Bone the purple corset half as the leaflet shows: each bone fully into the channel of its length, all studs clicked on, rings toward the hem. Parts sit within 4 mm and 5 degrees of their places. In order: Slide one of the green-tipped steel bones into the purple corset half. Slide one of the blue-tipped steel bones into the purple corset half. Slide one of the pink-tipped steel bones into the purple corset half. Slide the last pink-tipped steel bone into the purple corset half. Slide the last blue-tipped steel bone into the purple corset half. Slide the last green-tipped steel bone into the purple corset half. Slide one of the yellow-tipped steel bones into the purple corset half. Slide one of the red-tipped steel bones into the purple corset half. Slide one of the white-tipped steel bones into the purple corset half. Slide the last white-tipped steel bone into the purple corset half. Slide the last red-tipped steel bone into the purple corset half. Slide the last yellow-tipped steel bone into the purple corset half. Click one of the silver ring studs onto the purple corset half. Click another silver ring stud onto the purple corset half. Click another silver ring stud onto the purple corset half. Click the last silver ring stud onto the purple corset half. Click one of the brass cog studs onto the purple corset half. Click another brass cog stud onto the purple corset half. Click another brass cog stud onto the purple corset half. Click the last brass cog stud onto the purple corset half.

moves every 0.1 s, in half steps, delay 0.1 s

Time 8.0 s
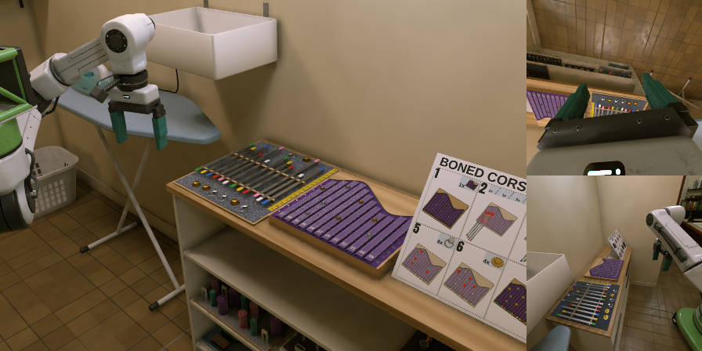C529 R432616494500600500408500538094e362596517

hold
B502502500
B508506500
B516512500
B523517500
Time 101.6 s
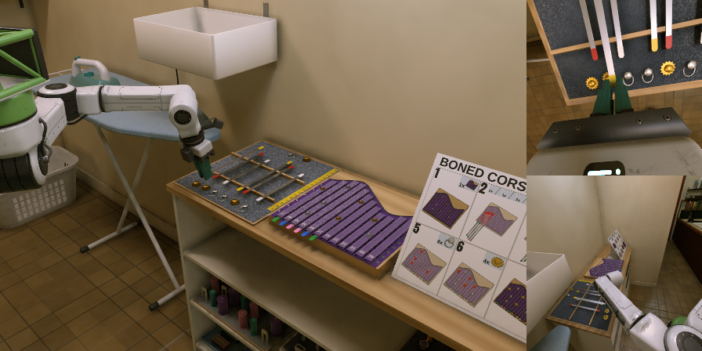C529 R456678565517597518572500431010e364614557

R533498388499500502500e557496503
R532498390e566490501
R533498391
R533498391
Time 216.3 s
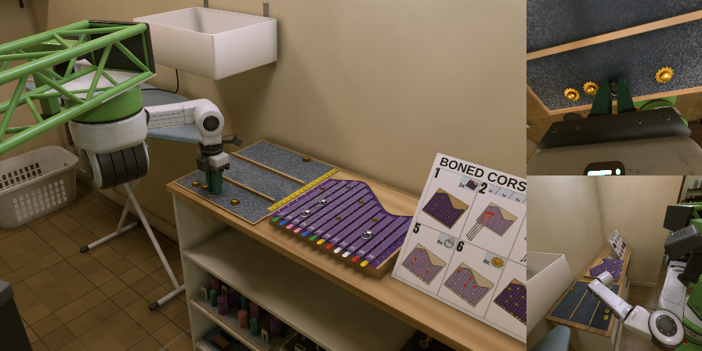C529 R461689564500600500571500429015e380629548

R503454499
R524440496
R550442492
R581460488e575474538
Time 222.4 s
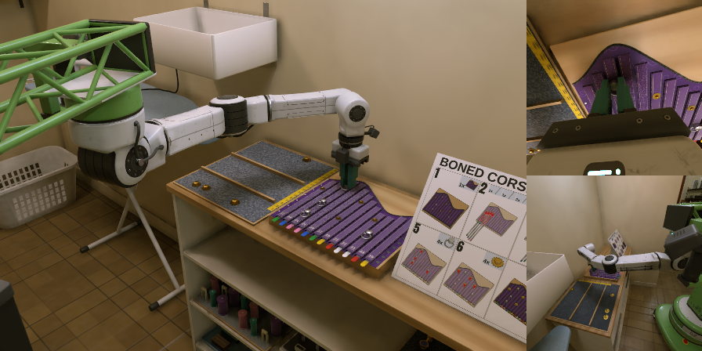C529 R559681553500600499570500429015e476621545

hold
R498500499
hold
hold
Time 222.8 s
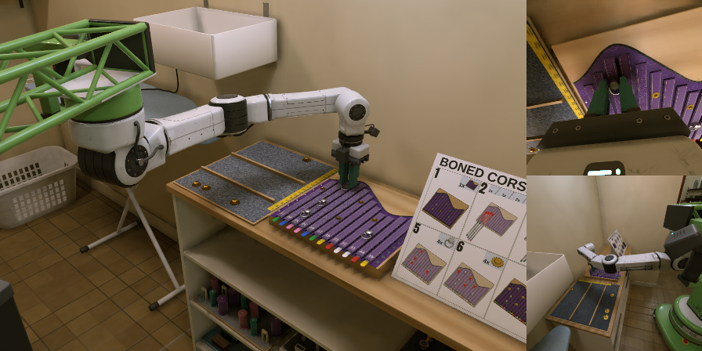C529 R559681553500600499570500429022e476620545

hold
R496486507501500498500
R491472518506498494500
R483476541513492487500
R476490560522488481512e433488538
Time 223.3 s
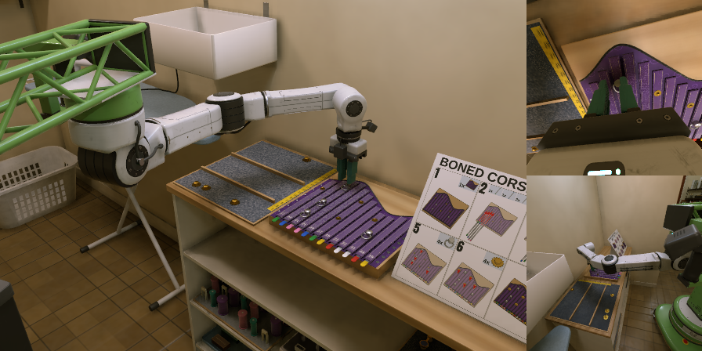C529 R557677556503600503571500429022e474619547

R470496573526486478500e423492539
R469496575526488478500e424494534
R469496575526488478500e427496529
R467496574526486478500
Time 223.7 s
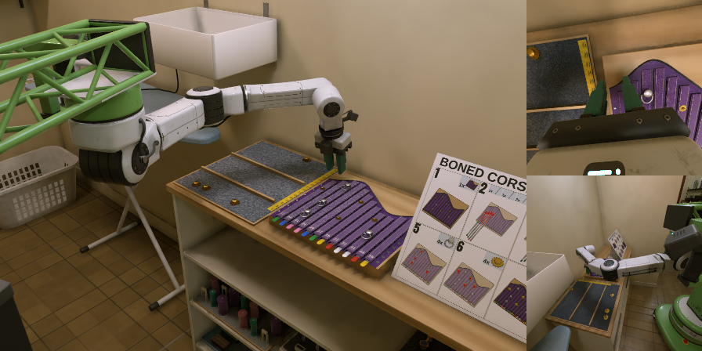C529 R551677571517596521577500436034e460618554

R467494574527486479500
R465496577526488481500
R461500584524490484500
R456508593519492488500
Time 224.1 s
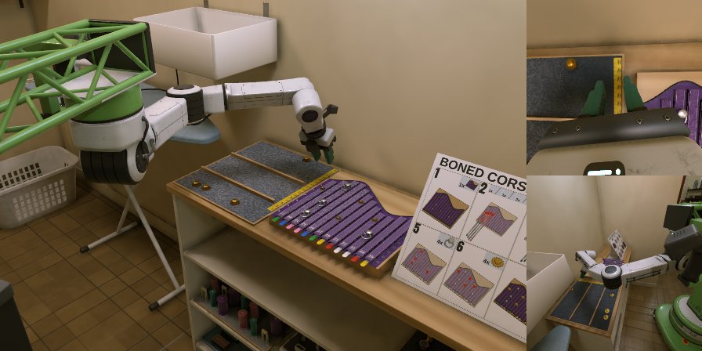C529 R544676587528587541583500444034e447617559

R454516592511494493500e455512507
R454522587e466512505
R464520567
R474514548
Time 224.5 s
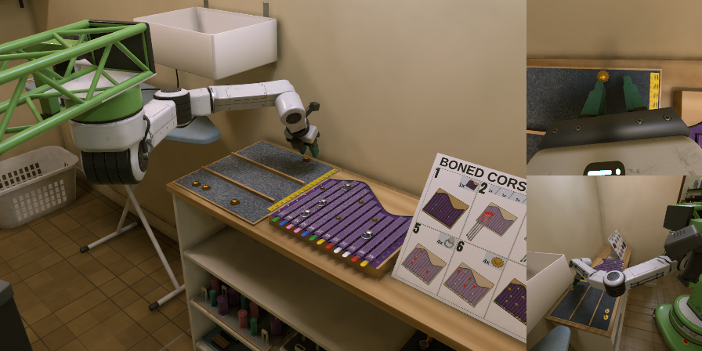C529 R534680607530583548585500447034e437621560

R488504523
hold
hold
R500500500
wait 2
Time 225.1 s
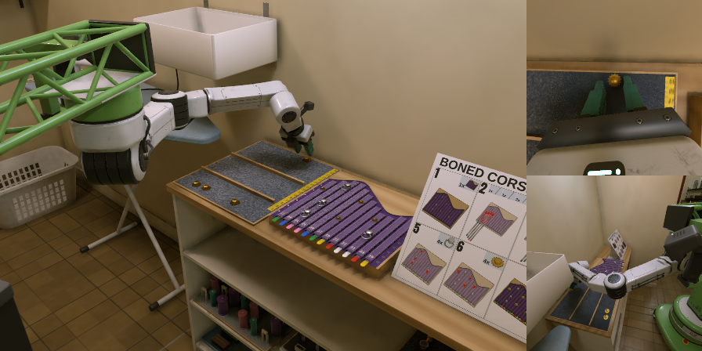C529 R532681611530583548585500447034e436621560

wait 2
R508506514500500500492
R515516529
R516526524
R509528513
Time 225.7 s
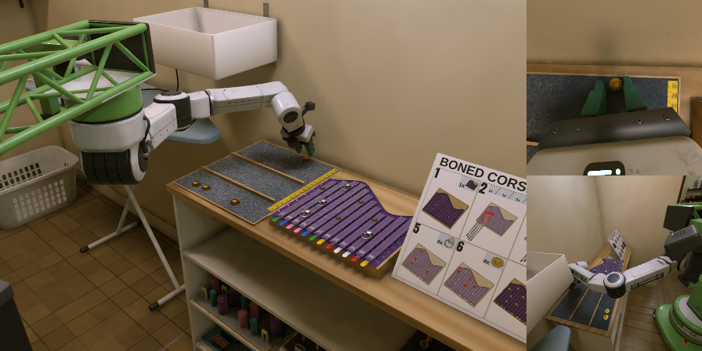C529 R534682614530583548585500447034e438623560

R504522505
R501514503
hold
hold
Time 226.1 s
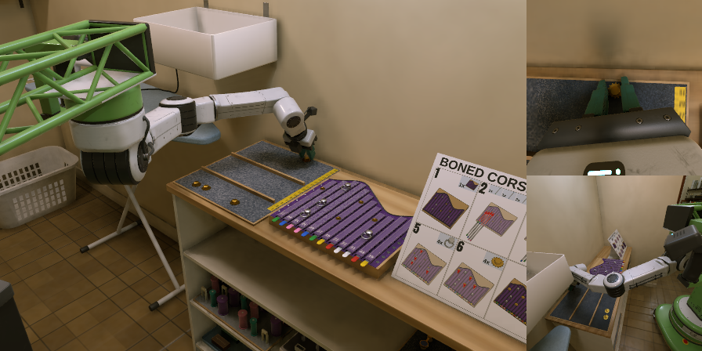C529 R535687615530583548585500447026e441626559

R498498499500500500474
hold
hold
hold
hold
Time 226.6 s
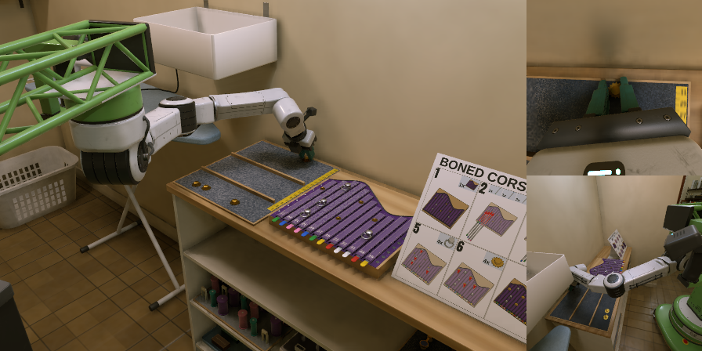C529 R535687615530583548585500447019e441626559

hold
hold
hold
R502478497
R505456489
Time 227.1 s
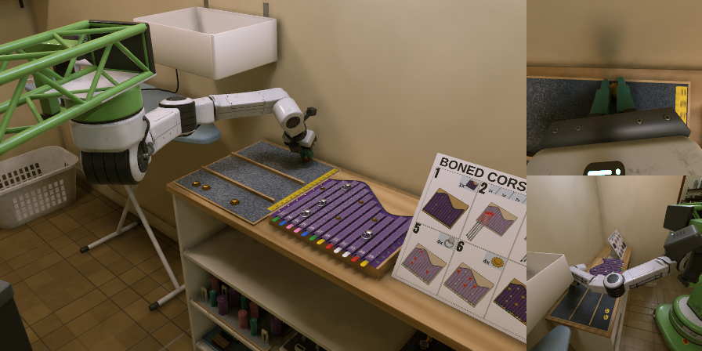C529 R535687615530583548585500447015e441626559

R513452454
R522464417e495466504
R530470393
R529472391500502500500
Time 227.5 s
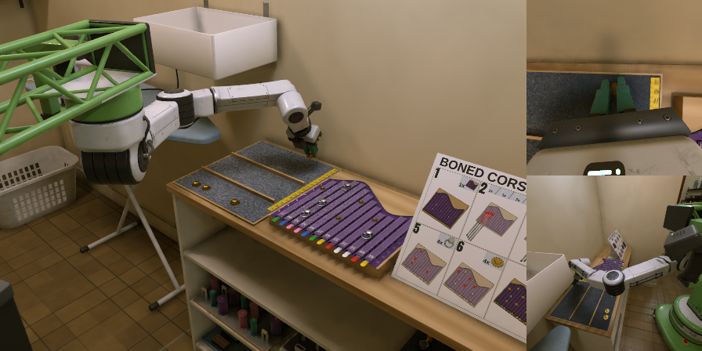C529 R538678603530582548585500447015e440621560

R531482387500504500500
R531488387500508500500
R532494386499510502500
R531496387499510502500e539490491
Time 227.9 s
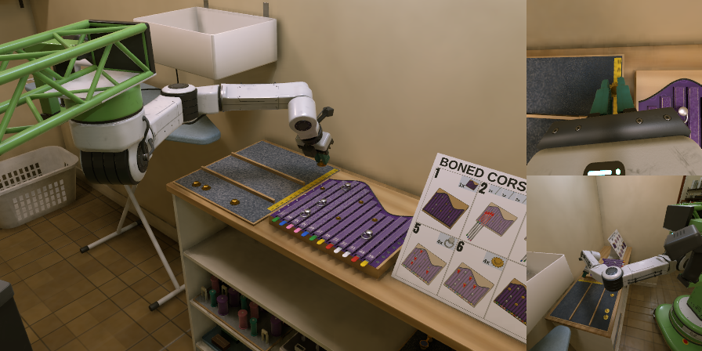C529 R545675580532582547582500443015e443617560

R533498388500510500500e545490488
R532498386500512500500
R532498386500512500500
R531496387500512500500
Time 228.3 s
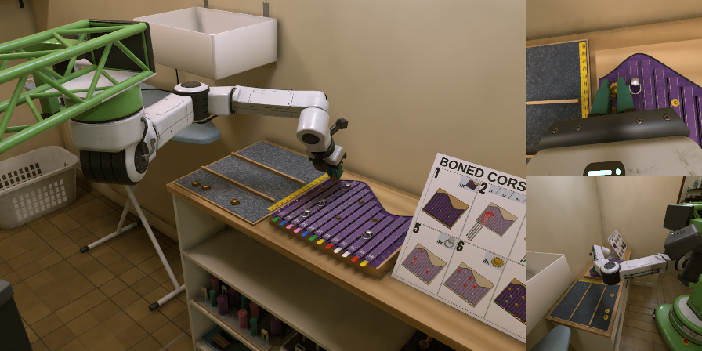C529 R551674556536582544578500437015e451615557

R531496387499510502500
R530498393497510501500
R524498413498508499500
R517498440500506500500
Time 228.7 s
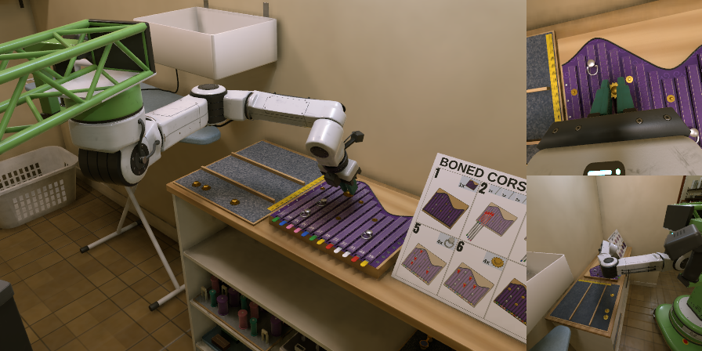C529 R558674532539583541572500431015e466616552

R509498468500504500500
hold
hold
R500500500
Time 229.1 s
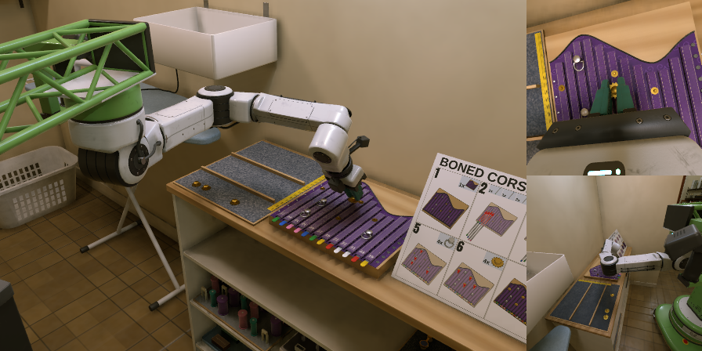C529 R559674528540583540571500430015e468616551

hold
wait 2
R511502509
R522506518
R528510527e511502493
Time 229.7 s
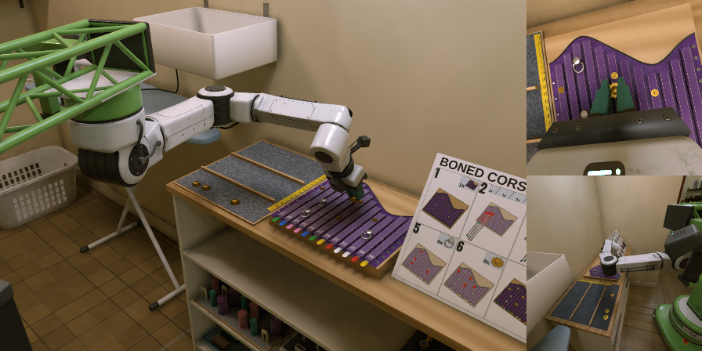C529 R561674529540583540571500430015e468616550

R528512527e510498495
R520512520e508504495
R511512509
R505512503
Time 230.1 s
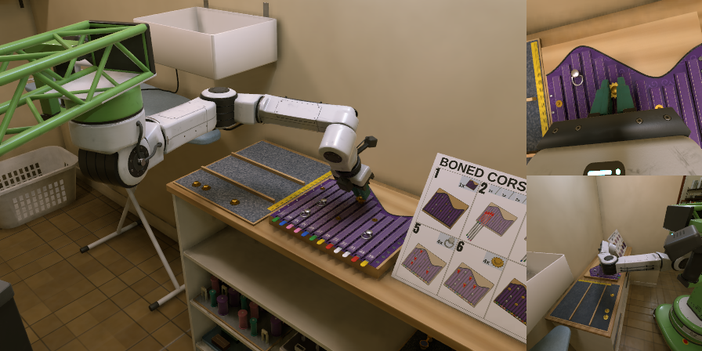C529 R566677534540583540571500430015e470617549

R502514501
R500508500
hold
hold
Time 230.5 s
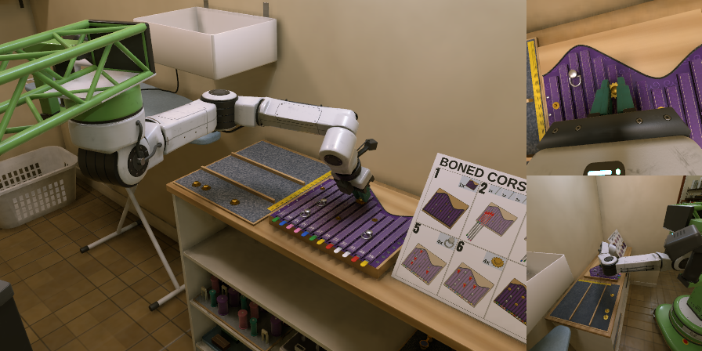C529 R566679534540583540571500430015e470619549

R502508501
R503512502
R503516502
R502520504
R502520504
hold
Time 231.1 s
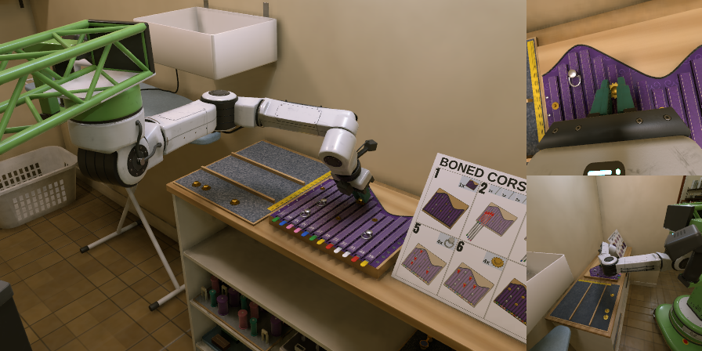C529 R566680534540582540571500430015e470619549

R502506501
R500498500
R499494497
R499490497
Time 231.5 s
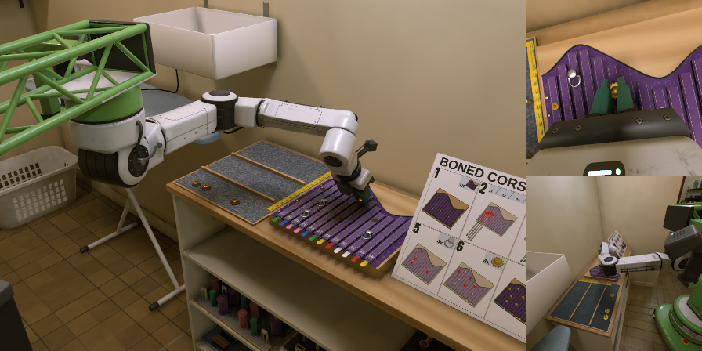C529 R566680534540583540571500430015e470619549

R499488497
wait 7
R499490497
hold
hold
R499490497500500500510
R499490497500500500507
hold
hold
hold
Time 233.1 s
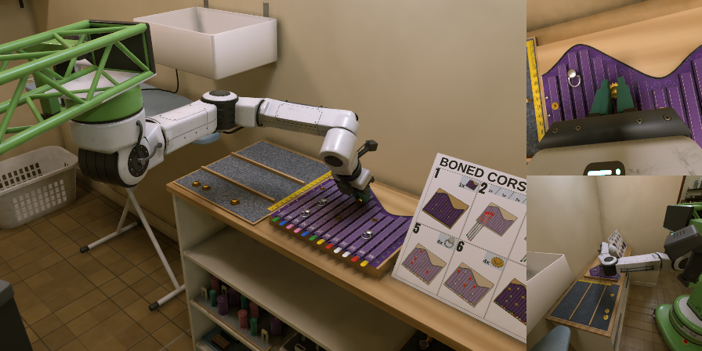C529 R566679534540583540571500430020e470618549

hold
hold
hold
hold
hold
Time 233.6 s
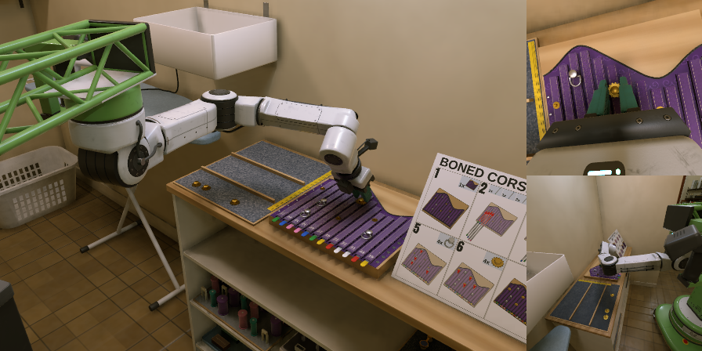C529 R566678533539583540571500430022e470618549

R490486501499500502500
R476474504498500503500
R445480508493500507500
R414496509488500511512
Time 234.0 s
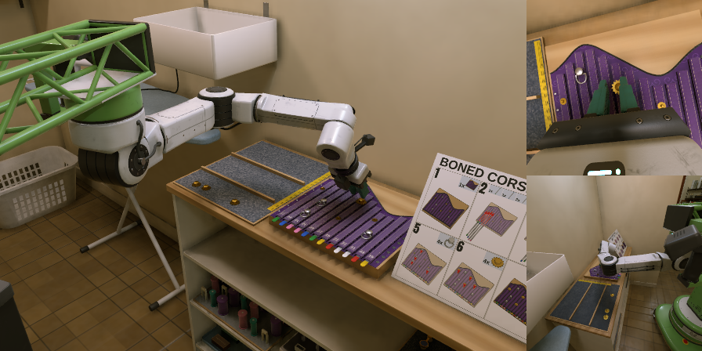C529 R562675534538584539571500430022e469617550

R394502514487500513500e418494536
R390502513486498515500
R390504513483498515500
R390504513483500515500
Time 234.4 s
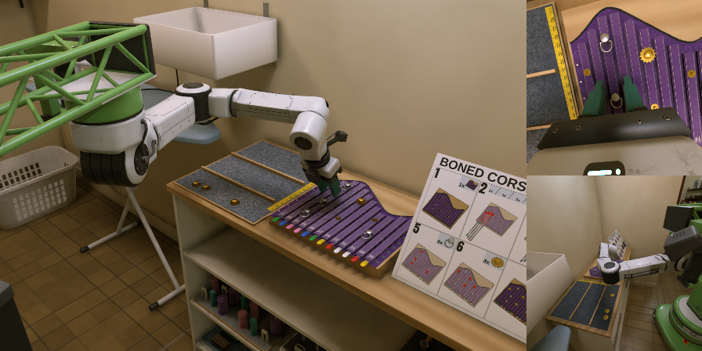C529 R538676537529591529572500430034e448616558

R388504512486500515500
R388502512486500515500e407496512
R388502512485498516500e408494508
R388502512483498515500e401498503
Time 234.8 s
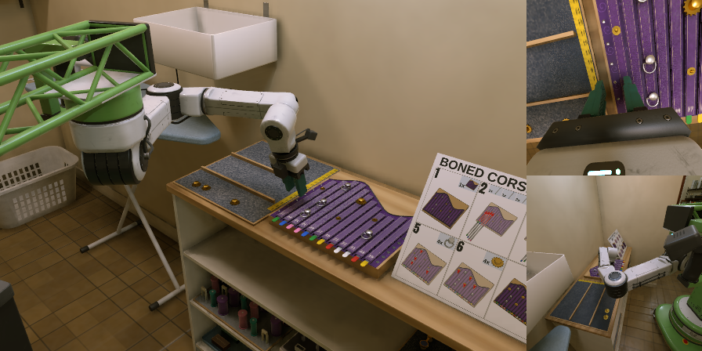C529 R518676540520596521571500430034e433616561

R388504512483500515500e400502498
R390502513485500516500e403502493
R390500513485500516500e404500487
R391502511486498515500e407496482
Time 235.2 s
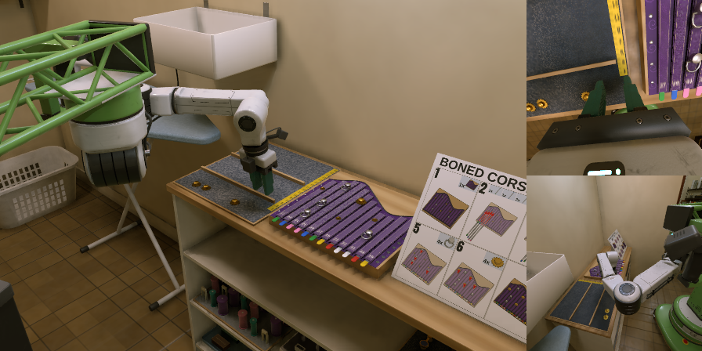C529 R495676542510599510572500430034e412616561

R398508511486498515500
R412512508487500513500e427516477
R445524505e452530482
R475532503496500502500
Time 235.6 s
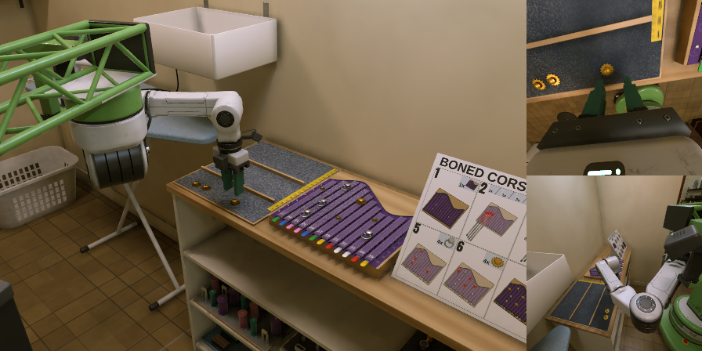C529 R475678544501600501572500431034e394617556

R493524500
hold
hold
hold
hold
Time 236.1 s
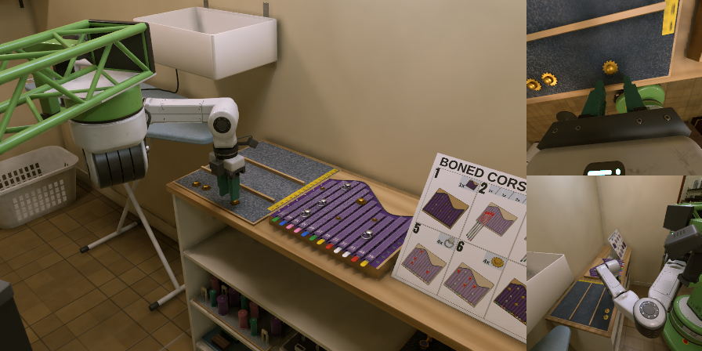C529 R473682544500600500572500431034e391621555

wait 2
R510508514500500500492
R517518525
R516526524
R509528513
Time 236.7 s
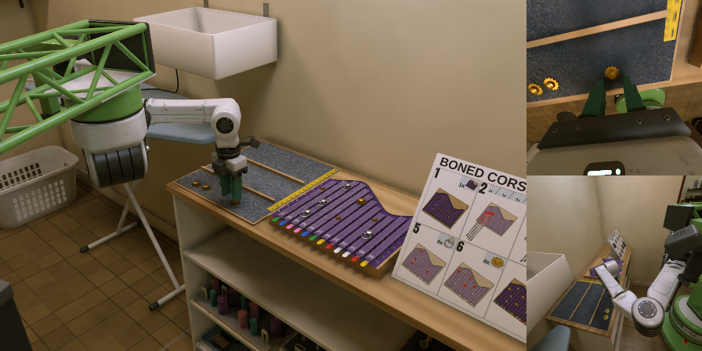C529 R475685548500600500572500431034e393623556

R504522505
R502514501
hold
hold
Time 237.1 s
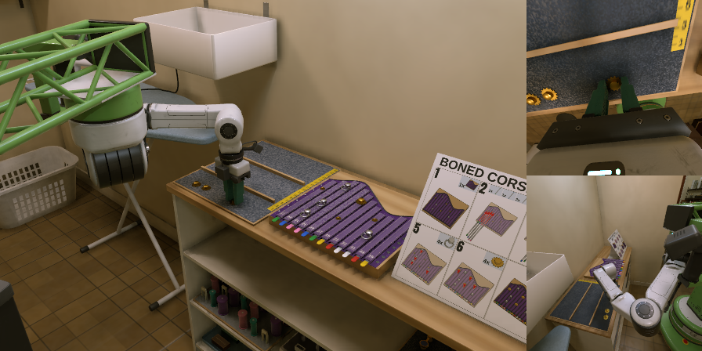C529 R476689549500600500572500431026e394625555

R498500499500500500474
hold
R500500500
hold
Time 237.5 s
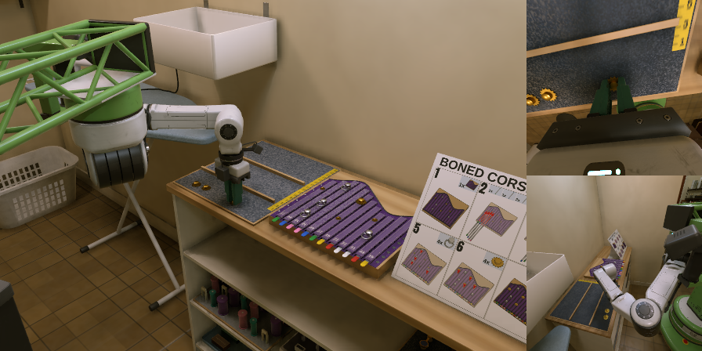C529 R476689549500600500572500431015e394625555

hold
hold
R500480500
R504458498
R516440489
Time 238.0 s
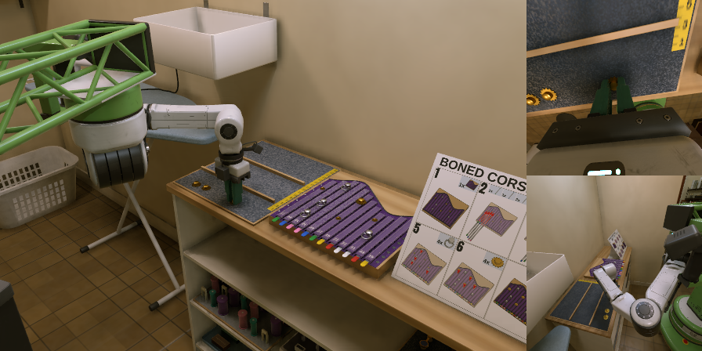C529 R476688549500600500572500431015e394625555

R536440478e541462517
R561458463
R582482453
R593496447
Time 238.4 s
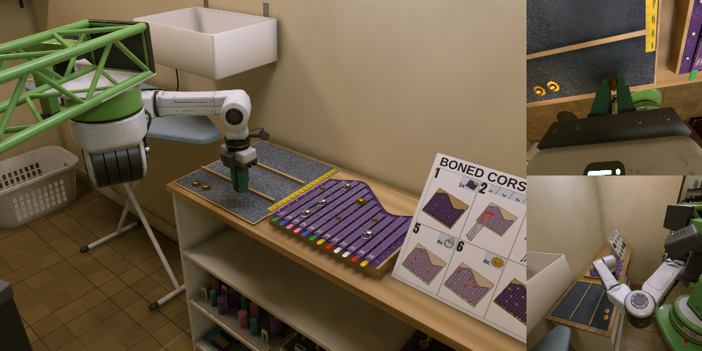C529 R486677543500600500572500431015e407619560

R594498446
R592500445e611500504
R592500445e607494499
R593498447
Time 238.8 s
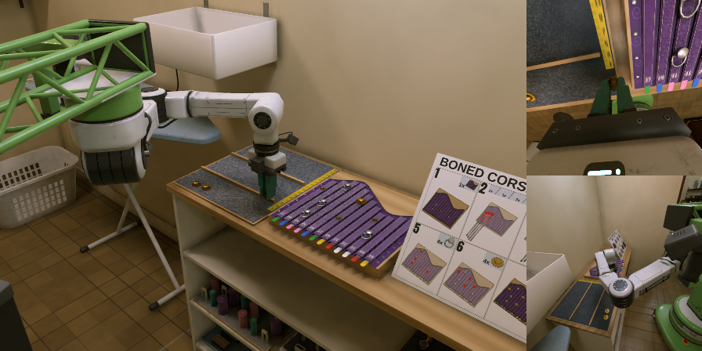C529 R505677532500600500572500431015e431619561

R593498447
R594496446
R592498445e604498471
R591498446e600492466
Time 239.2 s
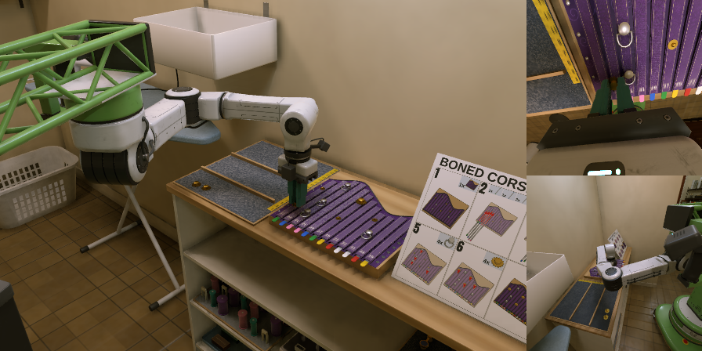C529 R522676522500600500572500431015e448619558

R586498450
R568498460501502498500
R546498472
R523498486
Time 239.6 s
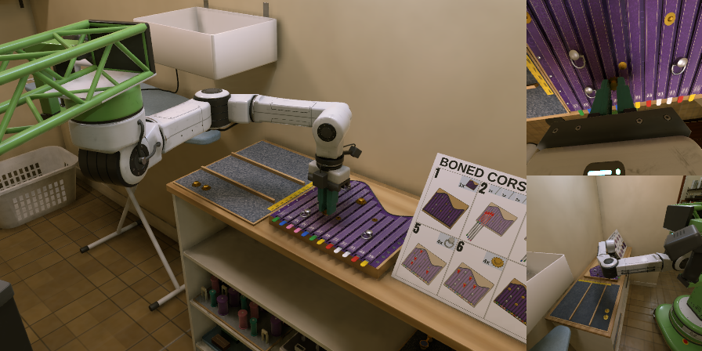C529 R540676512500600500572500431015e467618551

hold
hold
hold
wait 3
R510508511
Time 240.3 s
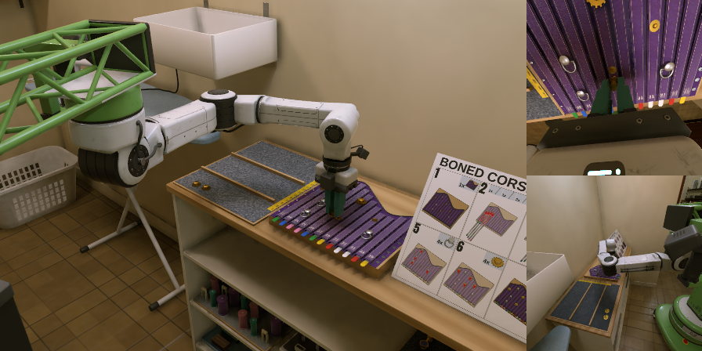C529 R543676510500600500572500430015e470618549

R519514519
R517518518
R508516510
R504516505
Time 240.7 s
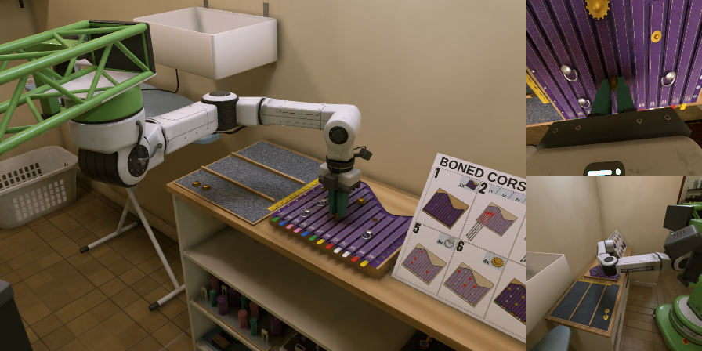C529 R546678513500600500572500430015e471620549

R502514501
R500510500
R500504500
hold
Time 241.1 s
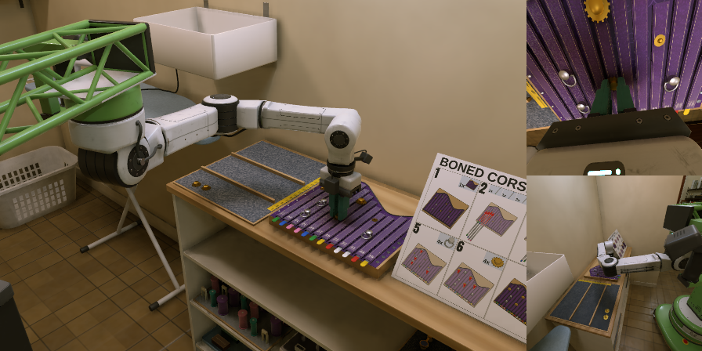C529 R546681513500600500572500430015e471621548

hold
R500510500
R500516500
R500520500
R500524500
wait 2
